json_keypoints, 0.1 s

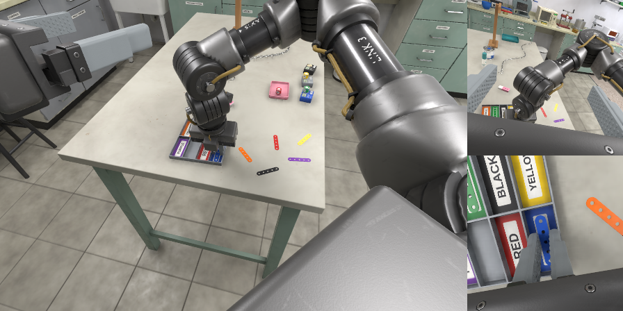R 517 -286 17, 19 -19 -96, -72 -69 -1, 12. L 408 -86 415, 40 -91 -11, -91 -41 7, 110. Camera 113 -46 515, 54 -39 -74, -59 -81 0
{"right": {"points": [493.9, -262.5, 132.6, 528.3, -274.6, 17.2, 505.3, -296.6, 17.0]}, "left": {"points": [359.9, 22.7, 428.8, 349.3, -113.1, 419.9, 467.4, -59.5, 410.8]}}

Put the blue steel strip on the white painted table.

{"right": {"points": [478.4, -245.8, 122.2, 522.1, -276.6, 14.2, 507.6, -290.5, 14.2]}, "left": {"points": [361.0, 22.8, 428.6, 350.4, -113.0, 419.7, 468.5, -59.3, 410.5]}}
